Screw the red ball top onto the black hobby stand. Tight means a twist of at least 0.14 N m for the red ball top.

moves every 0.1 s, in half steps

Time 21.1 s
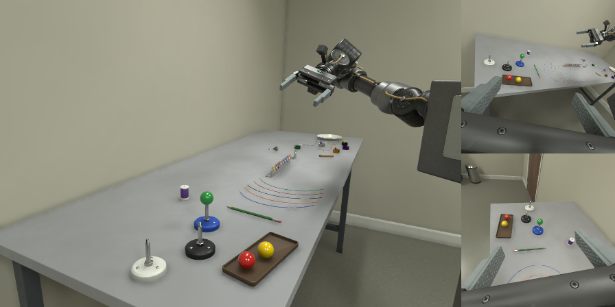C514 R550511483433545440426465557110e616492581 L582506326448530580581488557110e675514284

R500500500500500500460
R496506502497498499460
R493518504496492500460
R488526508493490499460e428642500
R483534502493486499464e387684469
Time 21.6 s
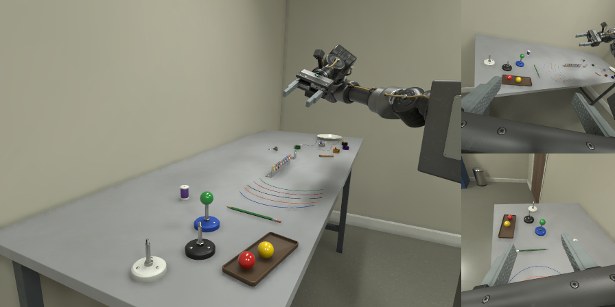C514 R549514484437542435423467554070e610507582 L582506326448530580581488557110e675514284

R477548489492480497500e389686443
R471560481491476495500e437650449
R467570474492476493500e488598477
R464574462494474492500e501552488
R458576447498474492500e481528480
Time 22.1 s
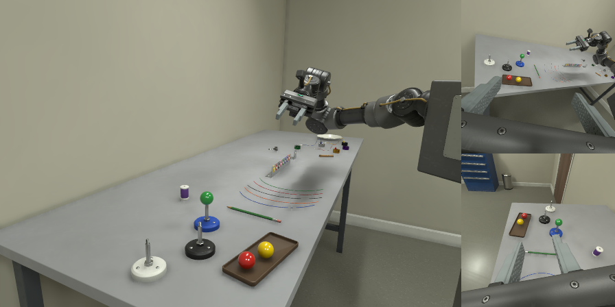C514 R540531476455541420411475537044e595540573 L582506326448530580581488557110e675514284

R455570435503476492500e449522456
R454566425506478490500e426528432
R457558417509480491500e419528417
R461554412513484491500e417508414
R465548410516486492500e424490419
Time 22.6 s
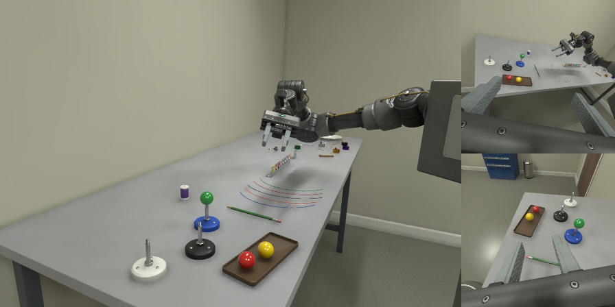C514 R530545458472549417404480520044e579546556 L582506326448530580581488557110e675514284

R465544410516486492500e430474421
R464542409516488492500e435470418
R464542409518490491500e436462411
R466542408521490492500e439458403
R466538408521490492500e444454396
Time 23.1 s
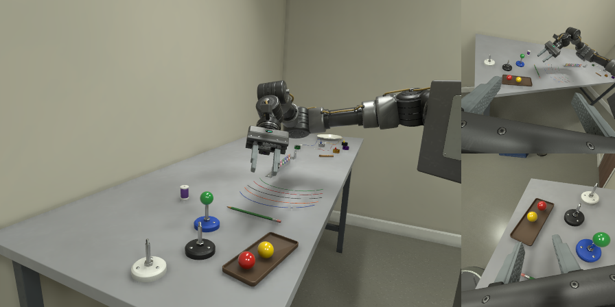C514 R521558432487564424401486505044e562538534 L582506326448530580581488557110e675514284

R466538408521490492500e451446392
R466540408521490494500e459444384
R467540407521490494500e467444374
R468540409521492494500e475446363
R468542413521492494500
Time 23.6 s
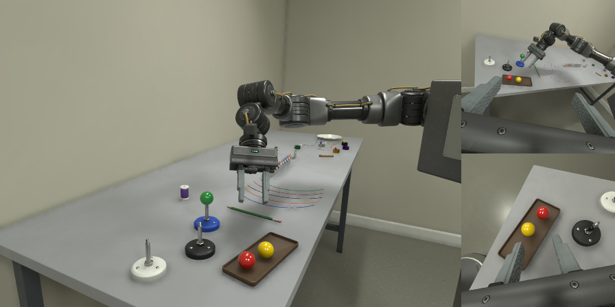C514 R513568409499577436401493493044e552525503 L582506326448530580581488557110e675514284

R473542422521492494500
R478542433519492493500
R483538448515492495500e530458349
R486532462511494495500e540468364
R487516478506496499500e535486396
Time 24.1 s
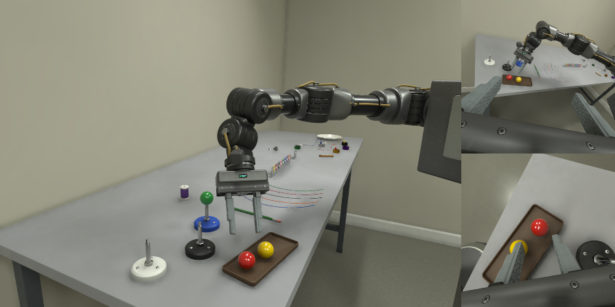C514 R509579395509584447401501485044e557515464 L582506326448530580581488557110e675514284

hold
hold
hold
hold
R501512488502502499500
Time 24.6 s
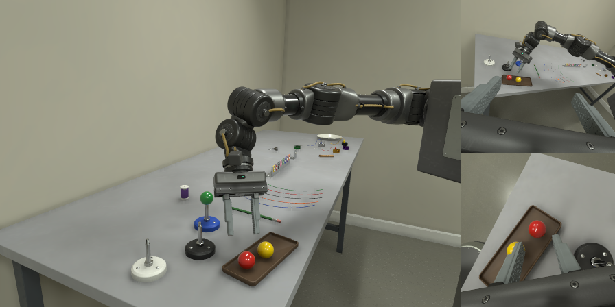C514 R508579394508585447401500485044e560515458 L582506327448530580581488557110e675514284

R504524476502504499500
R506536471501504502500
R502538472501506502500
R502536477
R502528481
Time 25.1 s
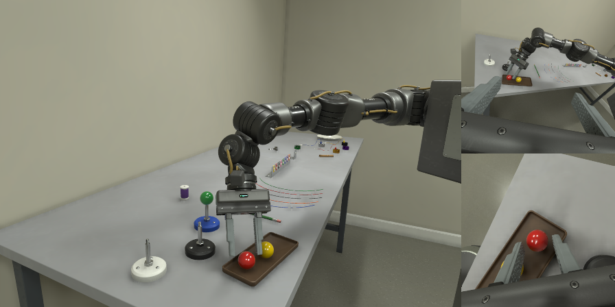C514 R509587388506585448401500488044e563520452 L582506326448530580581488557110e675514284

R502520486
R502514490
R500508496
hold
R500500500
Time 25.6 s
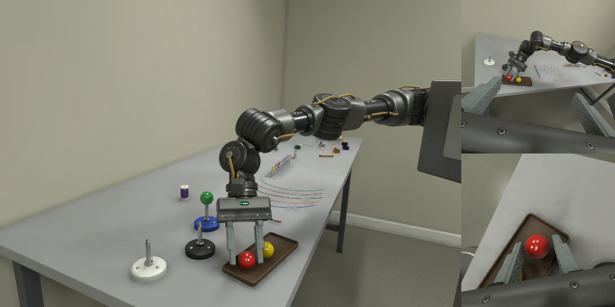C514 R509590386506585448401500488044e564523450 L582506326448530580581488557110e675514284

R500500500500500500460
R500500500500500500460
R500500500500500500460
R500500500498500501490
R501500502500500500490
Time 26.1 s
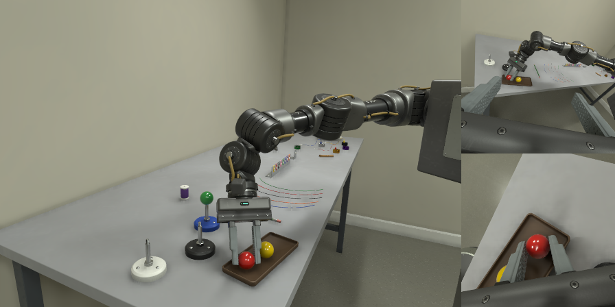C514 R509590386506585448401499488034e564523450 L582506326448530580581488557110e675514284

R501500502500500500490
hold
hold
hold
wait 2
R498480501
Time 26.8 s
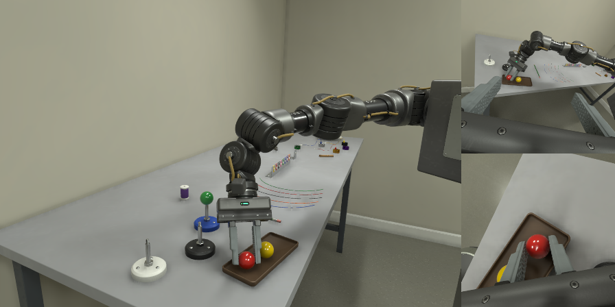C514 R509590386506585448401500488034e563523450 L582506326448530580581488557110e675514284

R495458503
R488438508500510500500e499464503
R484434512500520500500
R475436521500528500500e488464526
R465442528500534500500e476468552
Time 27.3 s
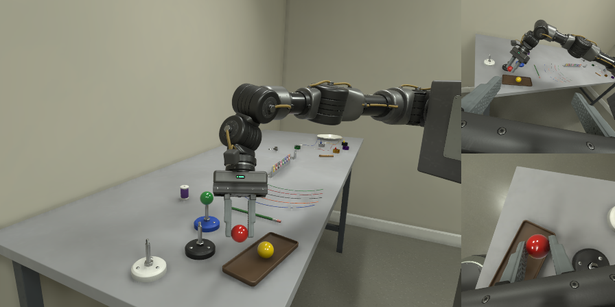C514 R504575389498585448400499503034e562515453 L582506326448530580581488557110e675514284

R457454535499538498500e477476558
R448462539499538498500e480480541
R443476539500538500500e495486521
R443486539501536502500e498494505
R450498534501534502500e501502497
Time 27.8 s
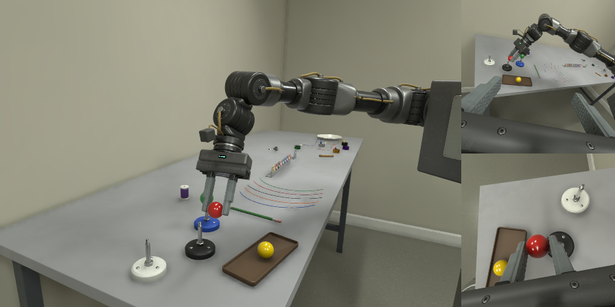C514 R491568398481585451407500536034e559510461 L582506326448530580581488557110e675514284

R457506530500528500500e503504492
R469514522500518500500e505508487
R480514514e505510482
R491510504
R496502502
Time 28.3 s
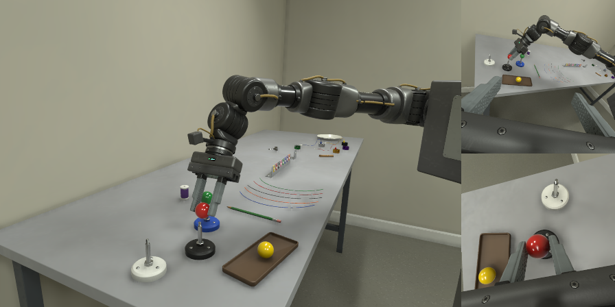C514 R485571402476585453411500545034e560512458 L582506326448530580581488557110e675514284

hold
hold
hold
R497502499500504500500
R492502497500510500500
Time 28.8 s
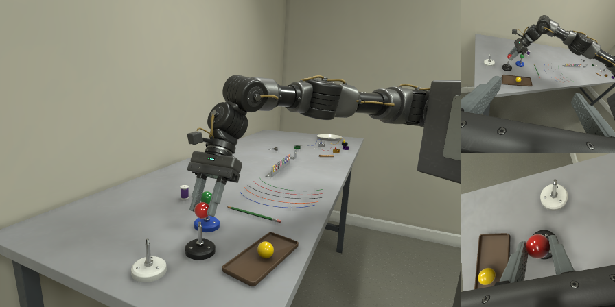C514 R485571403475585454412500547034e560512458 L582506326448530580581488557110e675514284

R491504495500510500500
R494504496500508500500
R497504499
R498504501
R498504501
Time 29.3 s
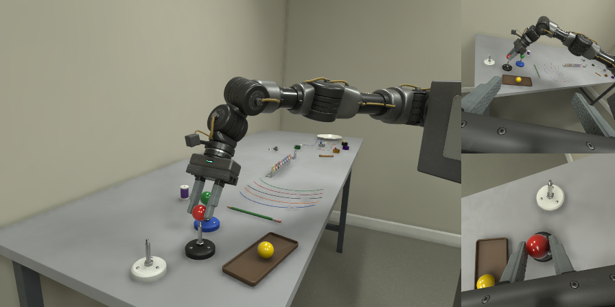C514 R484572402473585455414500551034e561513456 L582506326448530580581488557110e675514284

R500504500
R500504500
R500504500
R498502501501508502500
R496502504501524502500
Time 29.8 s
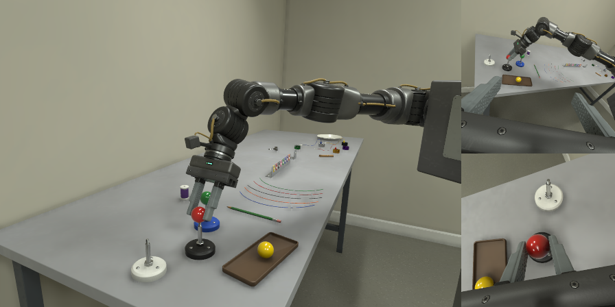C514 R483573402470585456416499555034e561514456 L582506326448530580581488557110e675514284

R498504505502532499500
R506506499503522496500
hold
hold
hold
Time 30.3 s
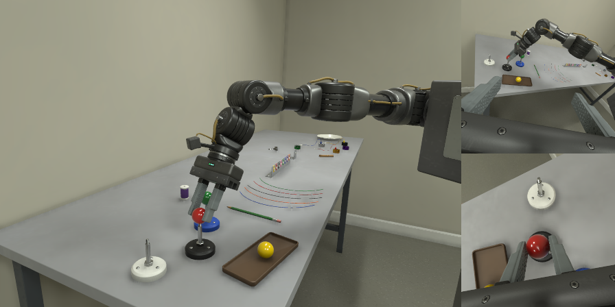C514 R483573402466586461424499565034e565513448 L582506326448530580581488557110e675514284

R500500500497500499500
hold
hold
hold
R498498501499500498500e480498537
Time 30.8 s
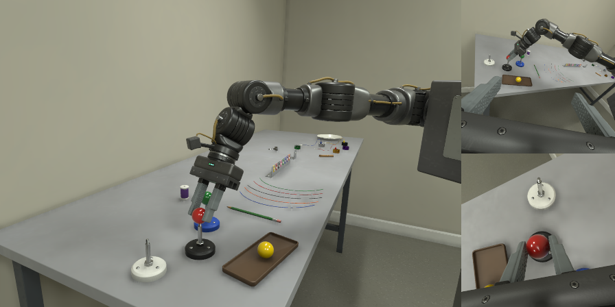C514 R483573402466586461424499565034e565513447 L582506326448530580581488557110e675514284

R498500501501502497500e476500550
R498500501501504497500e483502533
R498502501503510496500e495502507
R499502503503520496500e494498519
R499502503501530497500
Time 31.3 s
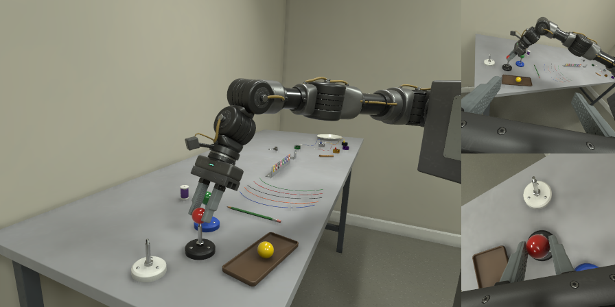C514 R483573402464587467431499572034e561513455 L582506326448530580581488557110e675514284

R499502503498534501500
R499502503496536502500
R498500501497536504500
R498500501497536504500
R498500501497534504500
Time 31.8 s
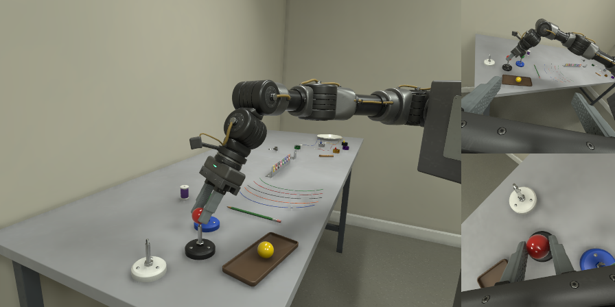C514 R483573402453586478457499590034e559514460 L582506326448530580581488557110e675514284

R498500501497532504500
R498500501499522503500
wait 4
R498498501
hold
hold
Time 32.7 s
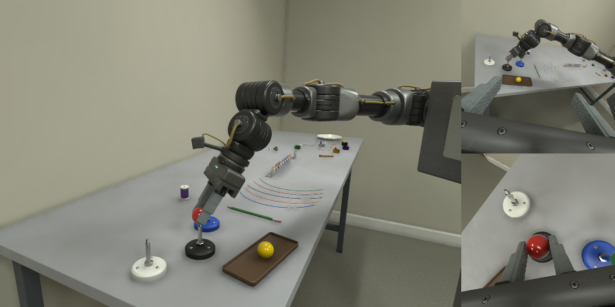C514 R483573402450585484468499595034e560515457 L582506326448530580581488557110e675514284

R498498501500500500510
hold
hold
hold
hold
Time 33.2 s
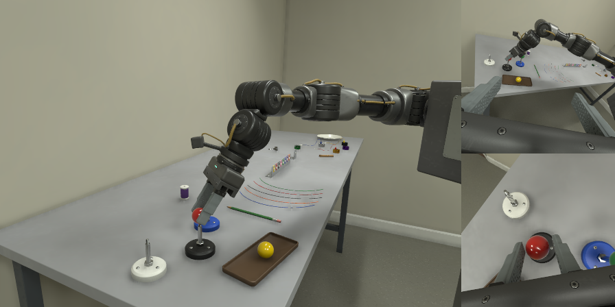C514 R483573403450585484468499595044e560514457 L582506326448530580581488557110e675514284

R502498499500496500500
R502498499500490500500
R500500500498478501500
R500502500498468501500
R499502503500462500500
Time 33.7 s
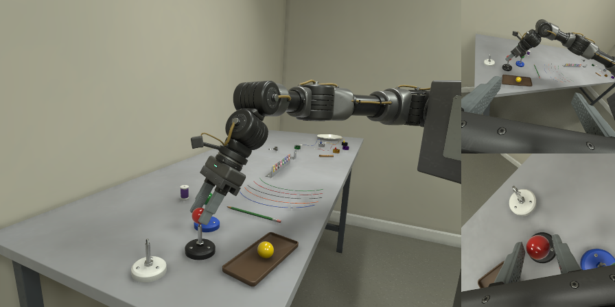C514 R483573402453585475453499588044e558515462 L582506326448530580581488557110e675514284

R500502500503456501500
R501500497519438511500
R502500499534422523500
R502498499542412531500
R501500502541418529488
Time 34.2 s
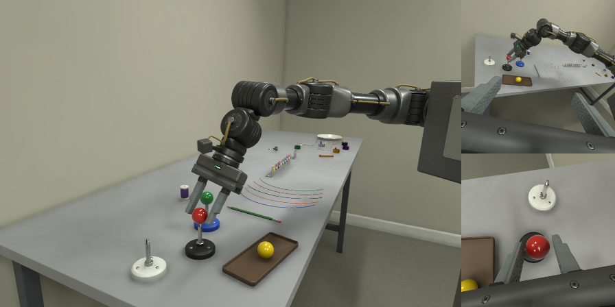C514 R483573402458585469413472541044e557513466 L582506326448530580581488557110e675514284

R500500500520458514500
R500500500496508497500
R500500500472556480500
R498500501458586469500
R498500501451598464500
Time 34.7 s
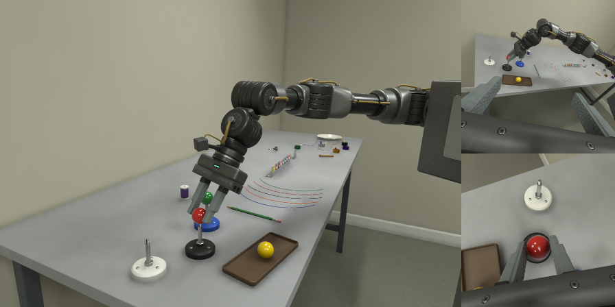C514 R483573402458585469423484561035e557514465 L582506326448530580581488557110e675514284

R499502503448600463500
R498500501448600463500
R500502500448600463500
R500500500451600464500
R500500500448600463500
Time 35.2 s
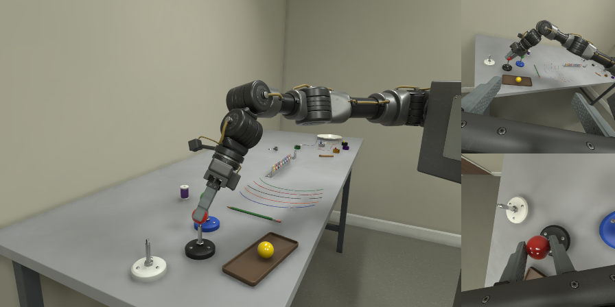C514 R483574402458585469511539592035e557518465 L582506326448530580581488557110e675514284

R500500500448600463500
R500498500448600463500
R500498500449600465500
R500498500449600465500
R498498501449600465500
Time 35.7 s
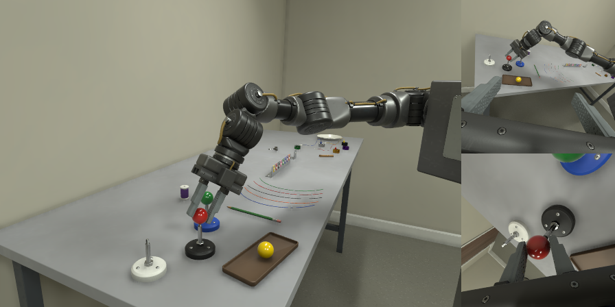C514 R483574402458585469579552534035e557523466 L582506326448530580581488557110e675514284

R498498501449600465500
R497498499451600464500
R497498499451598464500
R497498499449600465500
R498500501448602463500
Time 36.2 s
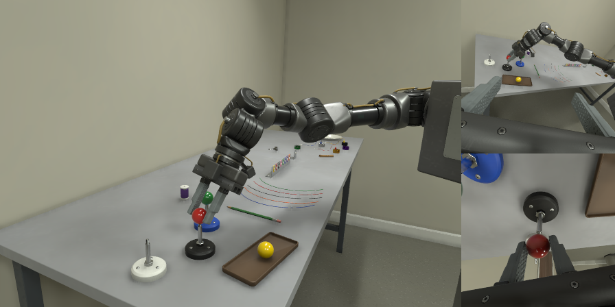C514 R483574402457585470573513433035e557527465 L582506326448530580581488557110e675514284

R498500501448600463500
R498500501448598463500
R498500501449600465500
R498502501452594466500
R500500500470560479500
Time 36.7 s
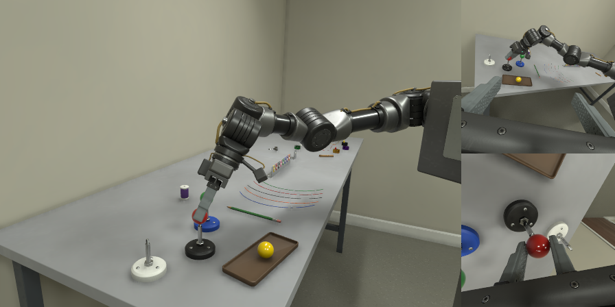C514 R483574402458586469496465406035e558534465 L582506326448530580581488557110e675514284

R500500500487524491500
hold
R500498500498500501500
hold
hold
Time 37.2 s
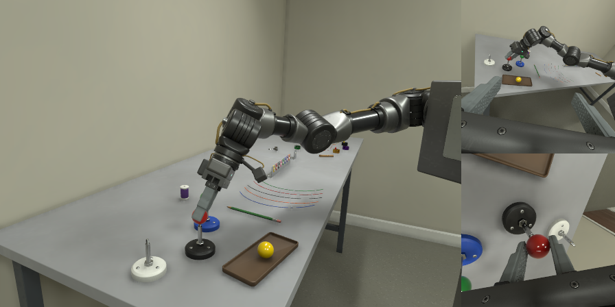C514 R483574402458585469491462408034e558535465 L582506326448530580581488557110e675514284

hold
R500498500507486505509
R500498500515468513500
R500500500529440522500
R500500500542416531500
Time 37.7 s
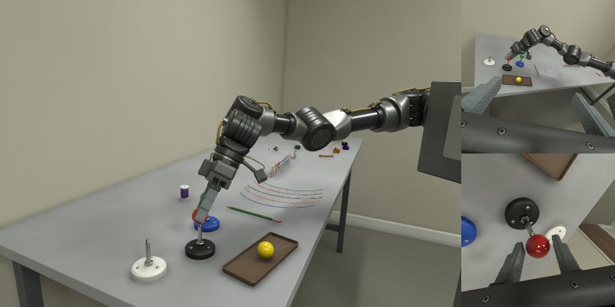C514 R483574402457585469523477405043e558534465 L582506326448530580581488557110e675514284

R499500503549402536500
R501500502551400535500
R501498502551400535500
R502498499549400536500
R500500500549400536500
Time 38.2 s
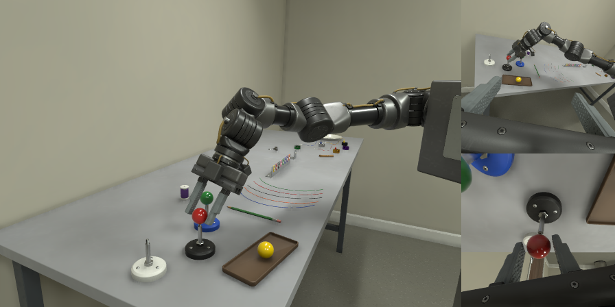C514 R483574402458585469587529460043e557527466 L582506326448530580581488557110e675514284

R500500500549400536500
R500498500550400538500
R501500502549402536500
R501498502551400535500
R500500500551400535500
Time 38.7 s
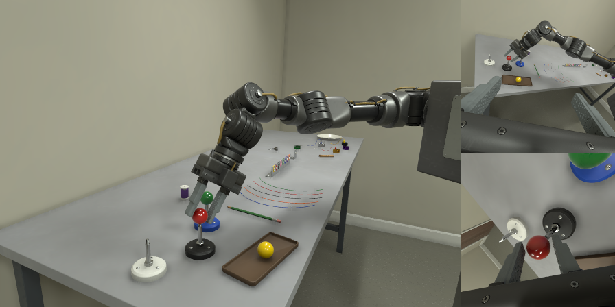C514 R483574402458585469566552554043e557522465 L582506326448530580581488557110e675514284

R500498500550400538500
R500500500549400536500
R501500502549402536500
R500500500549400536500
R500500500549400536500
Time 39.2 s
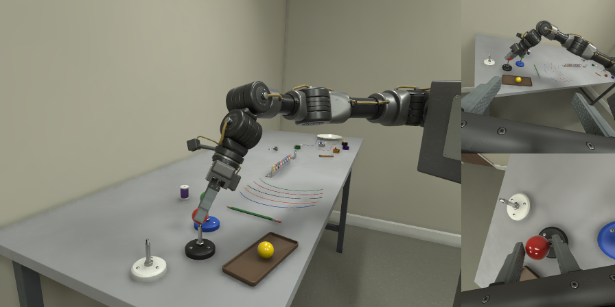C514 R483574402458585468480525595043e557518465 L582506326448530580581488557110e675514284

R500498500549400536500
R502500499550400538500
R500498500549400536500
R501500502549400536500
R500498500545410533489
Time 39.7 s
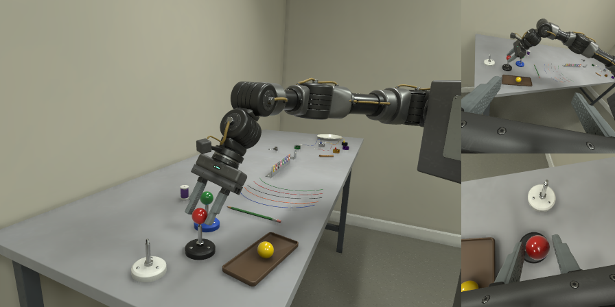C514 R483574402458585468414473542043e557514465 L582506326448530580581488557110e675514284

R501500502524454517500
R500500500496508497500
R498498501472556480500
R498500501456586470500
R498500501449598465497
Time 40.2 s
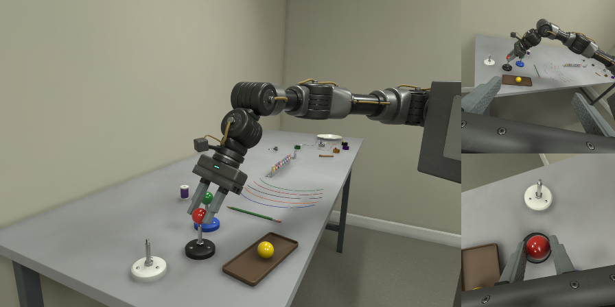C514 R483574402457585469428489568035e557514465 L582506326448530580581488557110e675514284

R499502503448600463500
R500500500450602462500
R500500500450602462500
R500498500448600463500
R500500500449598465500
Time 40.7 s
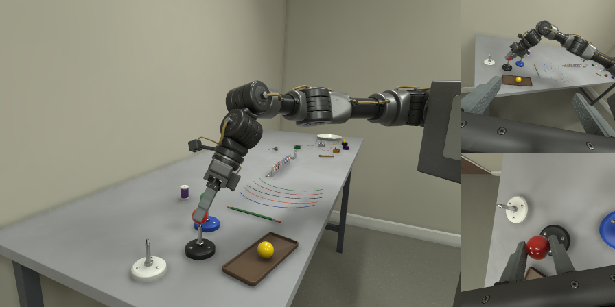C514 R483574402458585469511539592035e557518465 L582506326448530580581488557110e675514284

R500498500449600465500
R500498500449600465500
R500498500449600465500
R500498500449600465500
R500498500449600465500
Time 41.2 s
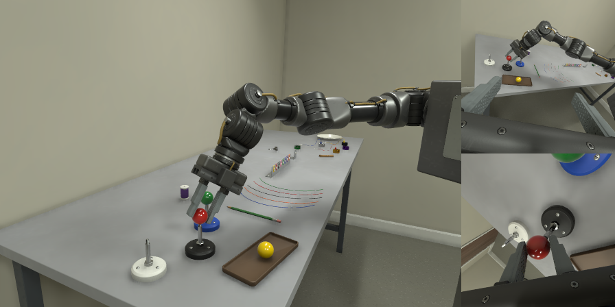C514 R483574402457585469583550525035e557523465 L582506326448530580581488557110e675514284

R499498498449598465500
R497500499448600463500
R497500499448600463500
R498500501449600465500
R498500501449602465500
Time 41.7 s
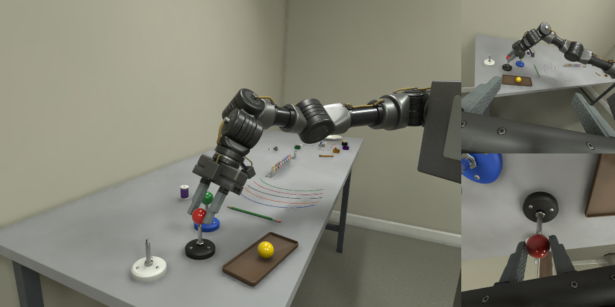C514 R483574402457585469574513433035e557528466 L582506326448530580581488557110e675514284

R498502501449600465500
R498500501448600463500
R498500501448598463500
R498500501452594466500
R500500500469562477500
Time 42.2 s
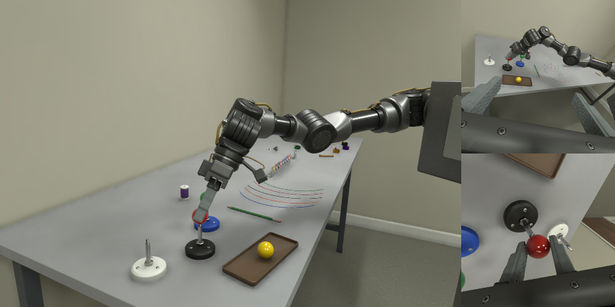C514 R483574402458585470496465407035e558535465 L582506326448530580581488557110e675514284

hold
hold
hold
R500498500505486506509
R500498500515468513500
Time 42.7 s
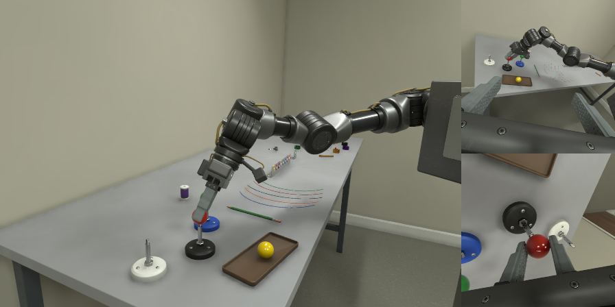C514 R483574402458585469497465406035e558536465 L582506326448530580581488557110e675514284

R500500500529438523500
R500500500542414531500
R500500500548402534500
R501498502551400535500
R501498502549402536500
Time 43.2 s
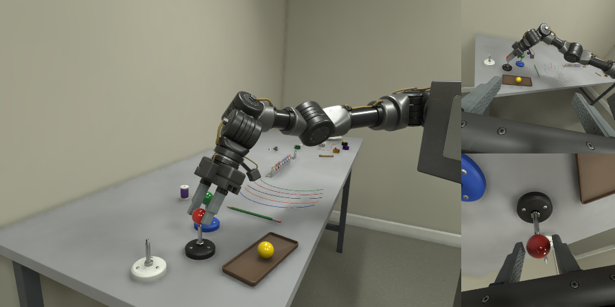C514 R483574402458585469570509429043e557530465 L582506326448530580581488557110e675514284

R501500502549402536500
R500500500550400538500
R500500500550400538500
R500498500549400536500
R501498502551400535500
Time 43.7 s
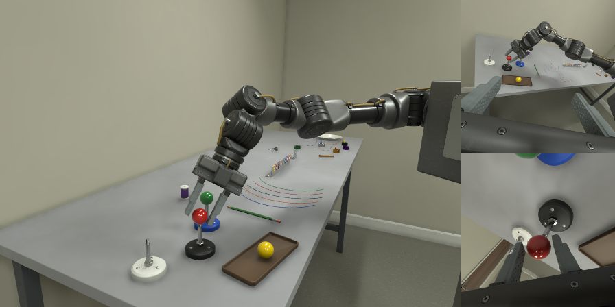C514 R483574402457585468585549518043e557525466 L582506326448530580581488557110e675514284

R500498500551400535500
R500500500549402536500
R500500500549402536500
R501500502550400538500
R500500500549400536500
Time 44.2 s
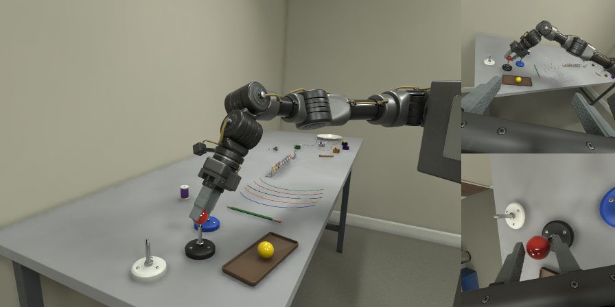C514 R483574402457585469517542589043e557520465 L582506326448530580581488557110e675514284

R500500500549400536500
R502498499549400536500
R501498502549402536500
R501500502549402536500
R500500500550400538500
